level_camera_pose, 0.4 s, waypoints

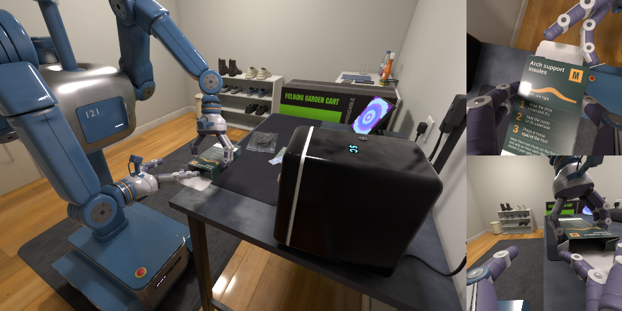R -189 349 541, 48 11 87, 88 0 -48, 99, tips 0 -49 145, 12 104 128, -12 31 147. L -70 353 564, -1 91 -41, -94 13 30, 84, tips 0 58 145, 12 -41 147, -12 -44 147. Camera 464, -1 50 86, 100 1 0
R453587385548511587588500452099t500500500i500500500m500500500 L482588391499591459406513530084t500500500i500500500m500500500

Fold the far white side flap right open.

R458587380547511587588500452084t500502500i500457518m500515500 L483588391500591458405513529069t500484501i500511498m500512499
